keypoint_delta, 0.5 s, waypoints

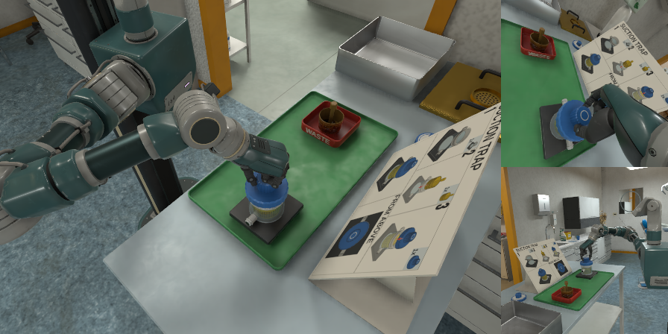R 14 531 402, 1 100 1, 99 -1 13, 20, tips 16 23 124, 16 71 125, 6 45 62, -10 43 56, -22 42 51. Camera 662, -3 77 63, 100 4 0

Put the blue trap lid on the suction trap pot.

R500510500515500502485500498t501519495i502480495m500500500r500500500l501499501
